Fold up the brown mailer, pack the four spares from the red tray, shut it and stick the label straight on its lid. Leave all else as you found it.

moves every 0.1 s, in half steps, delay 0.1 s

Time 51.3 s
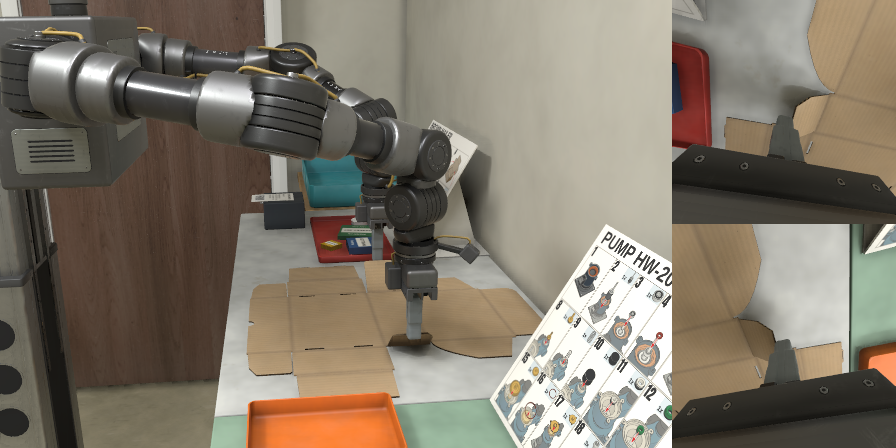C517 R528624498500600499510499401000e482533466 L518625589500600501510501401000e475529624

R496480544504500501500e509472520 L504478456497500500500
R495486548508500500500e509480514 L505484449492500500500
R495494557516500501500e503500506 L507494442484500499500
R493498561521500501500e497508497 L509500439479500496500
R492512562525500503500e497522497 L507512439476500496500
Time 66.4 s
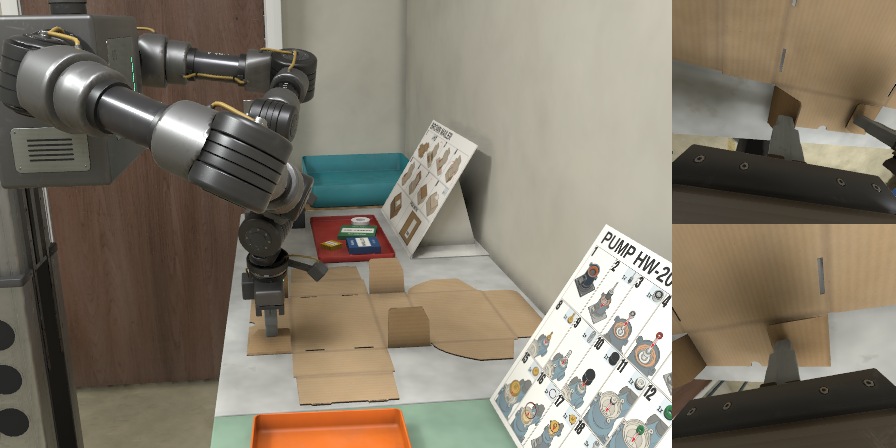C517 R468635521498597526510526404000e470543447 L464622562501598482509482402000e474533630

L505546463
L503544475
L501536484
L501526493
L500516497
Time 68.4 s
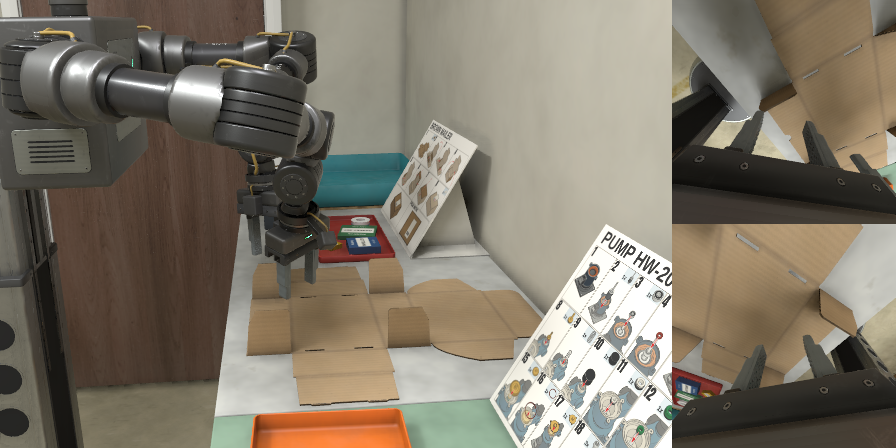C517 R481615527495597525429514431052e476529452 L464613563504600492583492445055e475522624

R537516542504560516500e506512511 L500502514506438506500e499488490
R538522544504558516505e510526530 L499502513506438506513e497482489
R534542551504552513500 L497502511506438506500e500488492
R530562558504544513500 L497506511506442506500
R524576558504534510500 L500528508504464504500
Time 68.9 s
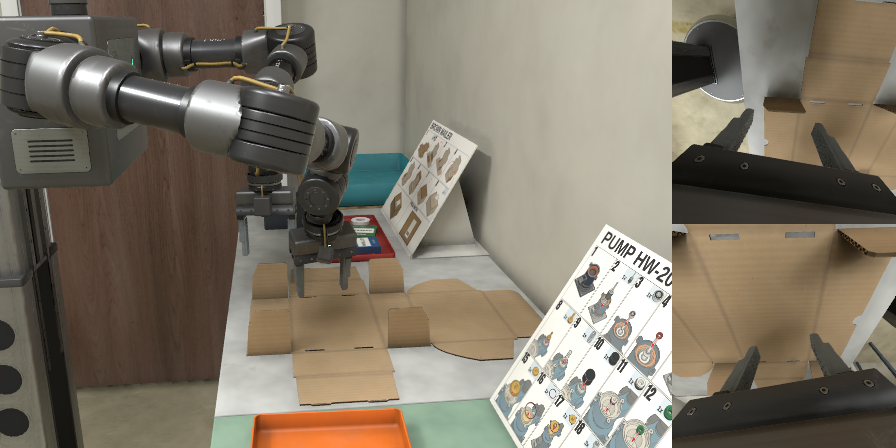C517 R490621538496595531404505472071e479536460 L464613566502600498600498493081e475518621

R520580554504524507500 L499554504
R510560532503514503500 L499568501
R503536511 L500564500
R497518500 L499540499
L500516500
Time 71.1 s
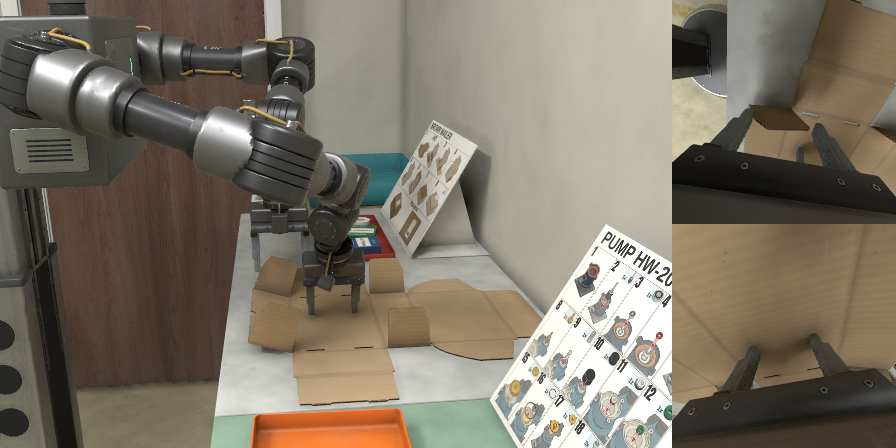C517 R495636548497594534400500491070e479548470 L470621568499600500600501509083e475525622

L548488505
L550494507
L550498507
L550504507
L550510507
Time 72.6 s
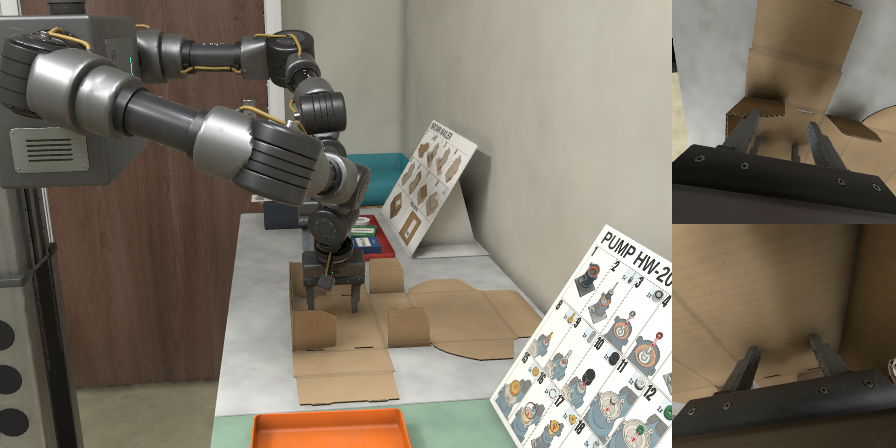C517 R495636548497594534400500491070e479548470 L492619570499600500600501509066e475522621

hold
hold
R497476486500498500488
R497434472500498500475
R501402465e501432453
R493402465500500500472e500430458
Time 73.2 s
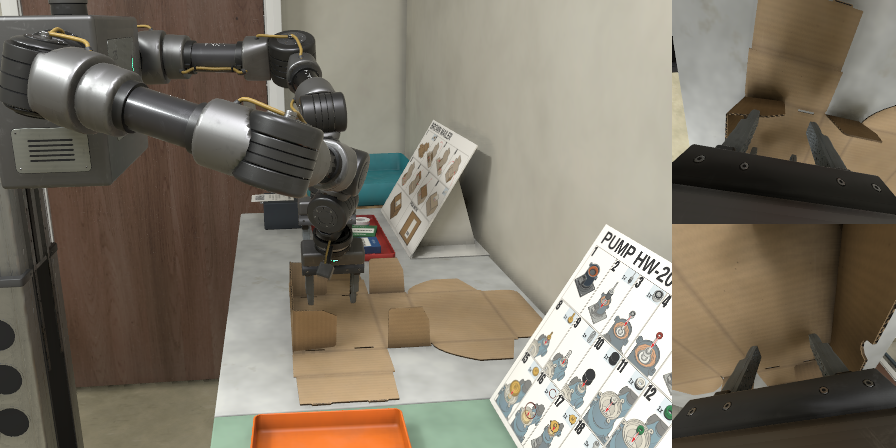C517 R494627545497594534400500491061e479544467 L492619570498600500600502509066e475522621

R466422475
R436450485
R419484496
R418512506
R445540516
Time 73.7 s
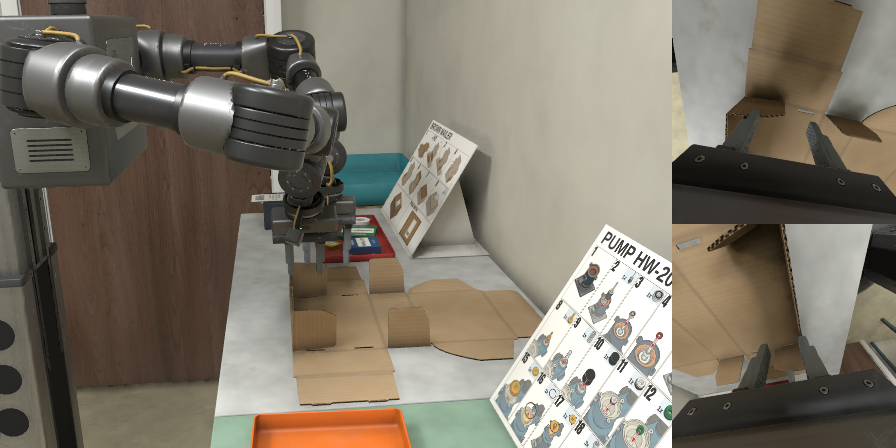C517 R480613540498594534400501491040e478534457 L492619570499600500600501509066e475522621

R478558523
R495568525e502544530
R499562524
R500540514
hold
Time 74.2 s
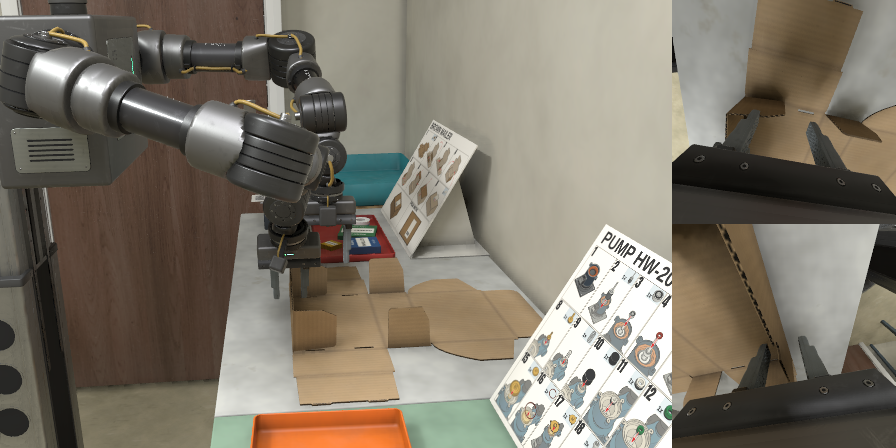C517 R475628546497594534400500491040e478545463 L492619570498600500600502509066e475522621

hold
R500500500500500500460
hold
hold
R503502500
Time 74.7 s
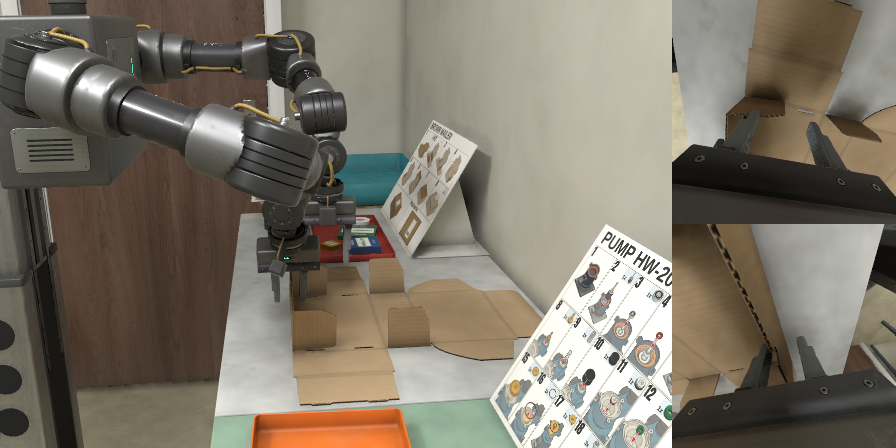C517 R475628546497594534400500491029e478546464 L492619570499600500600501509066e475522621

hold
hold
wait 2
R500504500
R500508500 L506504503500500497516
R500512500 L518474504
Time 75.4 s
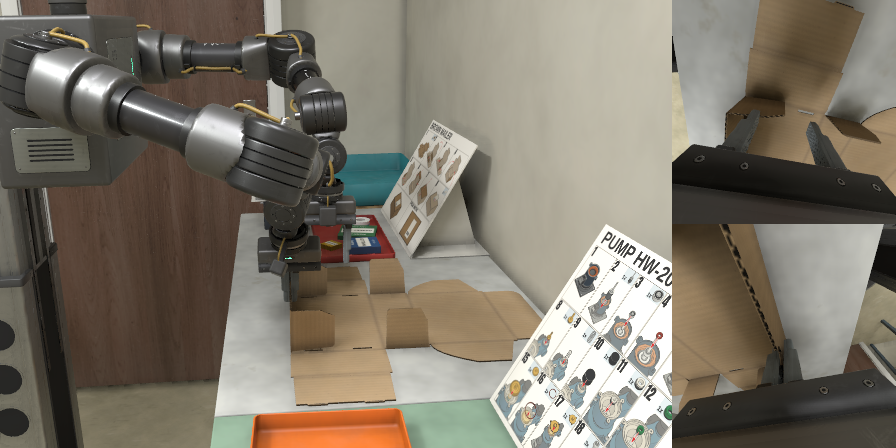C517 R475628546496594534400499492003e478546464 L492619570498600500600502509066e475522621

R500514500 L540442505e499450499
L572452507
L598482509
R503516500 L612506512
L609516512
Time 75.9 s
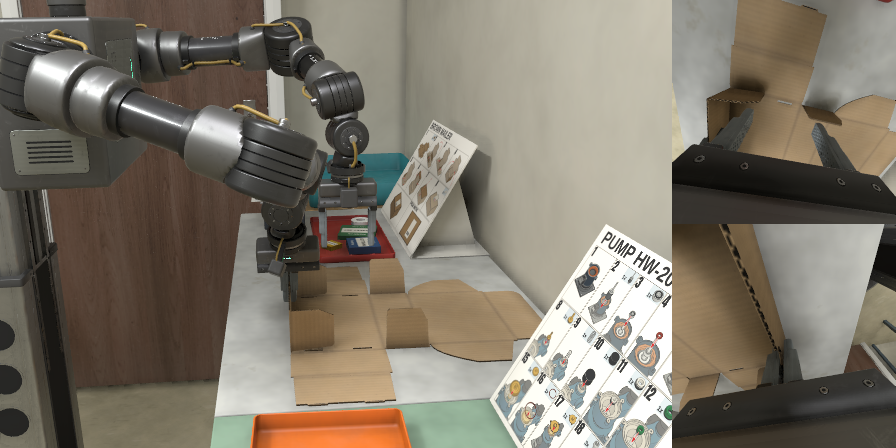C517 R475628546498594534400501492003e478547464 L505610571499600500600501509082e474516617

L572538507
L535560501
L513576501
L506574500
L496548499
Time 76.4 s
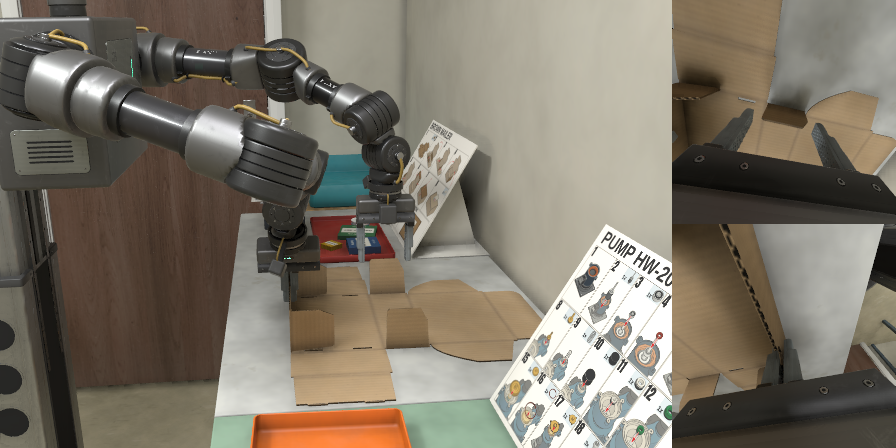C517 R475628546497594534400500492003e478547464 L521621573499600500600501509082e472529603

L489518497
L486492500
L482484499
L475480497
L470478496
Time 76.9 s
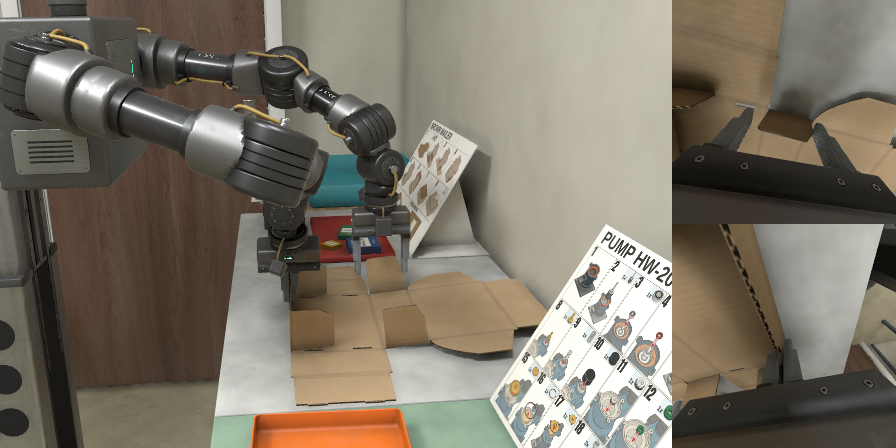C517 R475628546497594534400500492003e478547464 L519625573501600500600499509083e472530606

L466478495500500503500e506470528
L460480495e504468527
L458484495e504478527
L456488496
R503516500500498500500 L456494496
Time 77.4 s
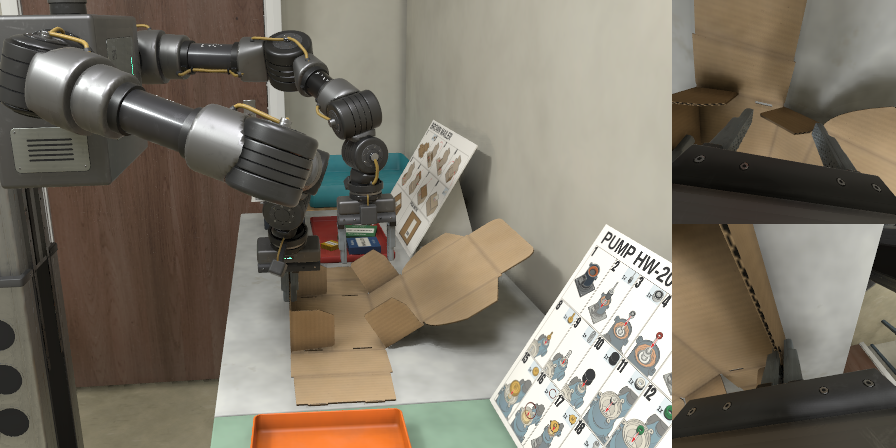C517 R475628546497594534400500491003e478547464 L512619572502600500600498510083e474523614

L455498495
L453504493
L455508495
L456514496
L459516496500500506492
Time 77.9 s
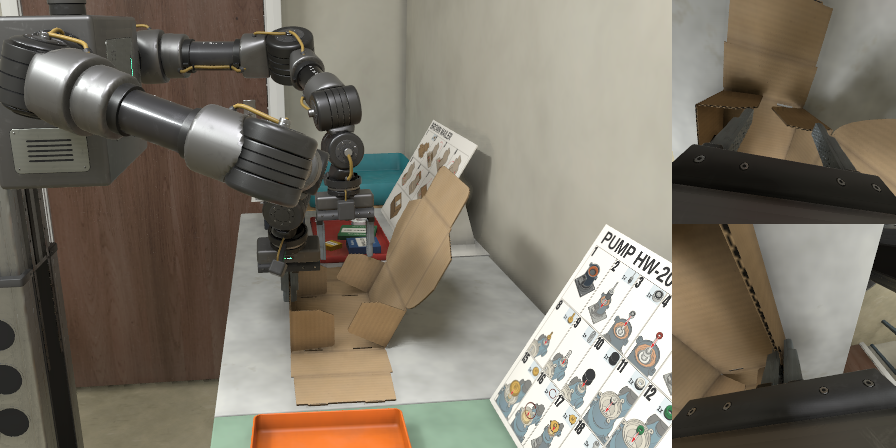C517 R475628546497594534400500491003e478547464 L500617571503600500600497510083e475521620

L466520497
L476522499500500506484
L484516499
L487512499
L490516499
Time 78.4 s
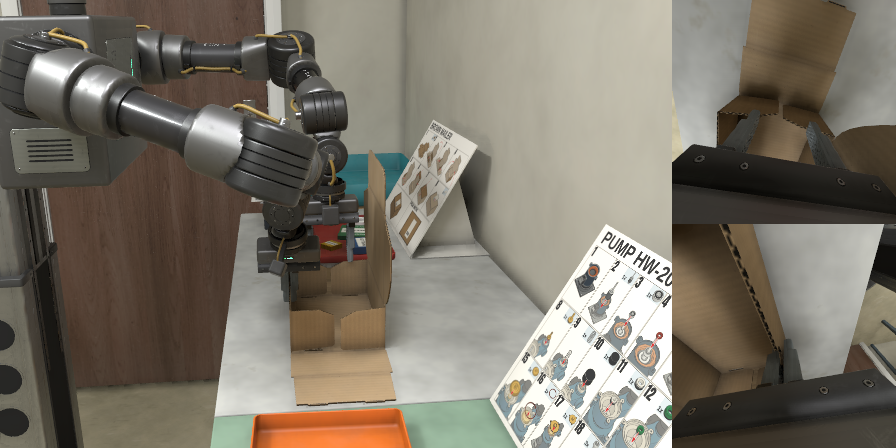C517 R475628546497594534400500491003e478547464 L494619570502600500599498510066e475523621

L493520499
L494520500
hold
hold
R503512500500498500514
R503508500500498500522
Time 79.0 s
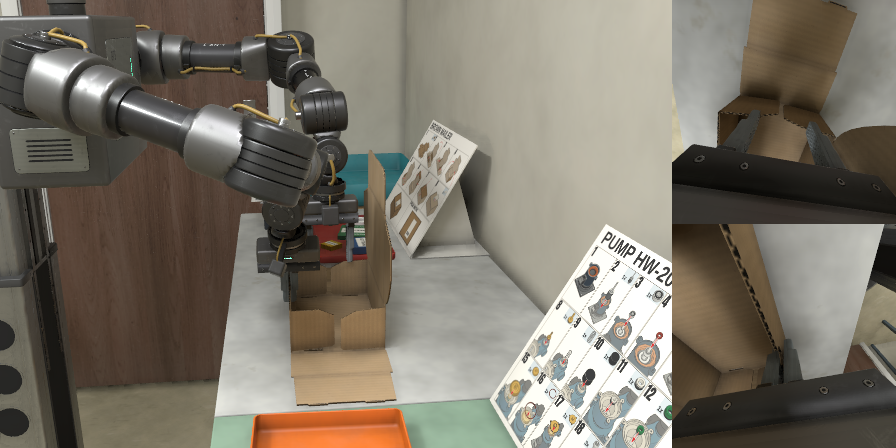C517 R475628546497594534400500491003e478547464 L494619570501600500599499510065e475523621

R501502501
R501486499500500500508
R504452484
R507420470500498500504
R510418459496488496500
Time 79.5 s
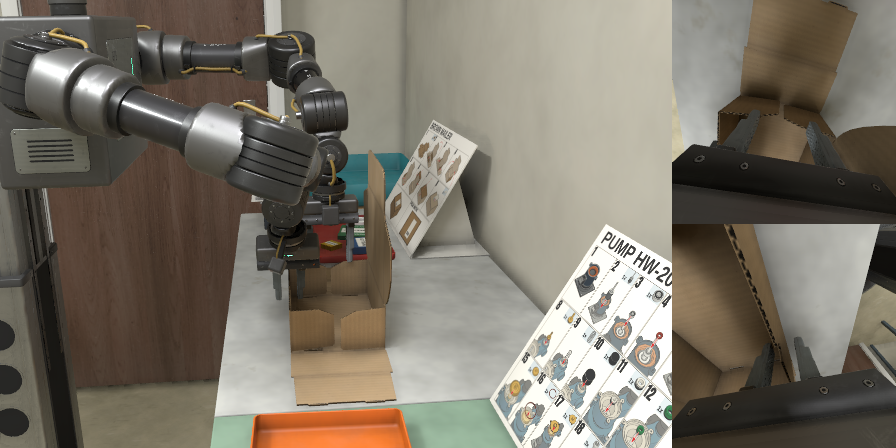C517 R474627546497594534400500491029e478544462 L494619570501600500599499510065e475523621

R514434457491476492504
R519462457486460486500e506444491
R524484459483448480500e507454501
R527496459481442479500
R527500459481440479505
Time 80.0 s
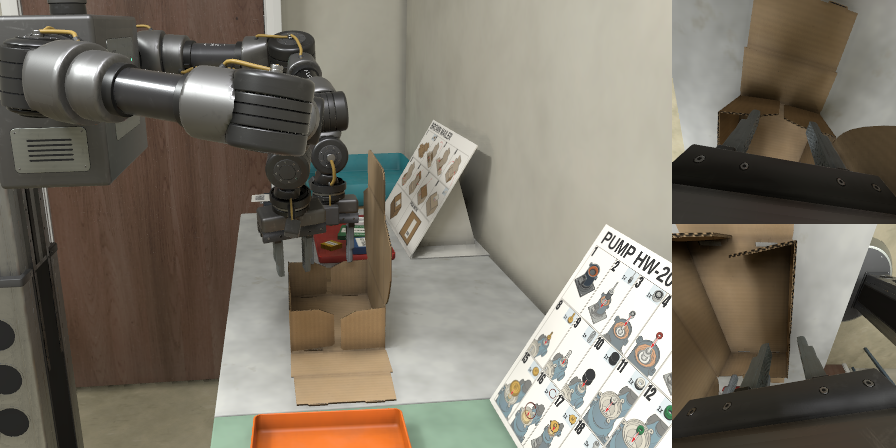C517 R478610534500597525407509464037e479529458 L493619570501600500600499510065e475523621

R527500459480440478500
R527502459480440478503e504472507
R525500460480442478500e504468507
R527502459480442478503e503468503 Le500514497
R527502459481440479500e499476496
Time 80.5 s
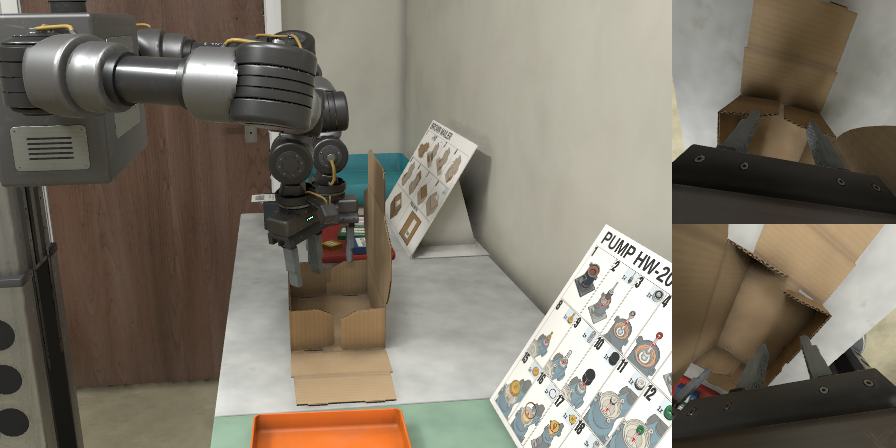C517 R484610524508599511438514423045e480522459 L493619570501600500600499510066e475522621

R528500460481442479503e496484490
R525504460481442479500e493500484 Le499506496
R528510463481444479500e490506479 Le500502494
R529536470486456483500e489526480
R531564480491472489494
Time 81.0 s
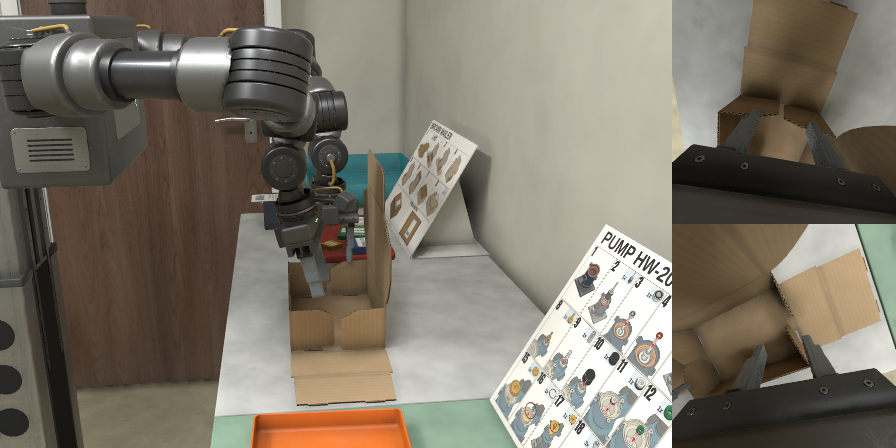C517 R491611513526597503495504400051e478519456 L493619570501600500600500510065e475522621

R535584493496486493500
R533592498499494499480
R520580497500500500500
R508556494501502499469
R503528497
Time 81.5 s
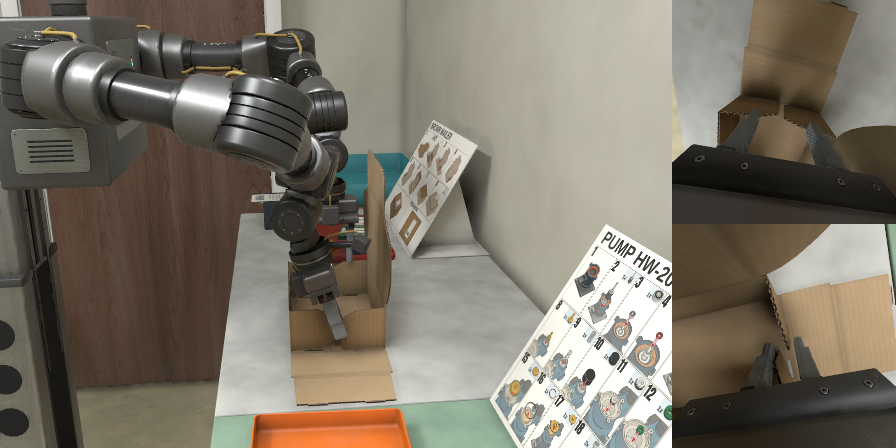C517 R499631510530595502508499400029e476534454 L493619570500600500600500510065e475522621

hold
R501502501
hold
hold
R500506500 L494478503499504501500
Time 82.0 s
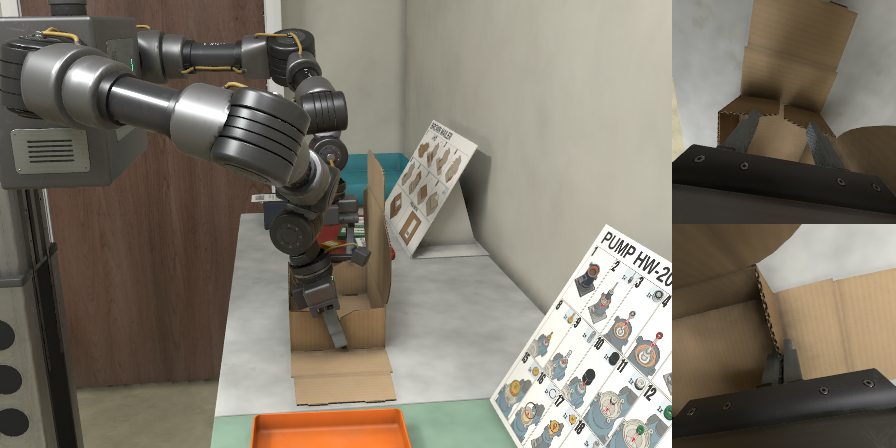C517 R499634509531595502508500400002e476537454 L493619570500600500600500510065e475522621

R500508500 L493438510496512499483
R501510499 L492426528486526489500
L485444547477542483466
L483464560472550480500
L486472562470554479467
